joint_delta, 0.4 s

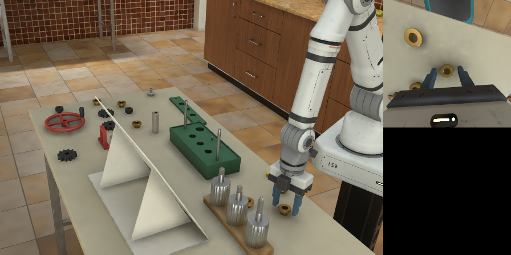R joints 14 30 139 1 10 -11, 389 -78 26, 0 0 -100, 6 100 0, 53. Torso joints 510. Base. Camera 1324 315 776, -69 -55 -47, -64 77 4

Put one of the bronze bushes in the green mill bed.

R500501500500499500460
